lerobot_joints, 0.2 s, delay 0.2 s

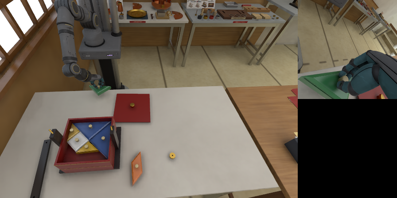R joints 12 50 12 84 21 71 -137, 460 58 84, 0 0 -100, -56 83 0, 7, tips 13 27 104, 20 46 105, 5 48 105. Torso joints 592. Base. Camera 1136 280 754, -63 9 -77, 10 99 4
{"j1.pos": 11.7, "j2.pos": 49.9, "j3.pos": 12.4, "j4.pos": 83.7, "j5.pos": 20.8, "j6.pos": 71.2, "j7.pos": -136.9, "grip.pos": 9, "thumb_x.pos": 12.6, "thumb_y.pos": 27.0, "thumb_z.pos": 104.2, "index_x.pos": 20.2, "index_y.pos": 45.8, "index_z.pos": 105.1, "middle_x.pos": 4.8, "middle_y.pos": 48.3, "middle_z.pos": 105.2, "t1.pos": 592.3, "forward.pos": 0.0, "left.pos": 0.0, "turn_left.pos": 0.0}

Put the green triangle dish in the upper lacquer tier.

{"j1.pos": 15.3, "j2.pos": 45.1, "j3.pos": 11.0, "j4.pos": 72.6, "j5.pos": 25.8, "j6.pos": 80.2, "j7.pos": -122.5, "grip.pos": 0, "thumb_x.pos": 12.6, "thumb_y.pos": 35.0, "thumb_z.pos": 102.2, "index_x.pos": 18.9, "index_y.pos": 43.4, "index_z.pos": 104.2, "middle_x.pos": 4.7, "middle_y.pos": 44.5, "middle_z.pos": 103.4, "t1.pos": 592.3, "forward.pos": -0.2, "left.pos": -0.1, "turn_left.pos": 0.0}
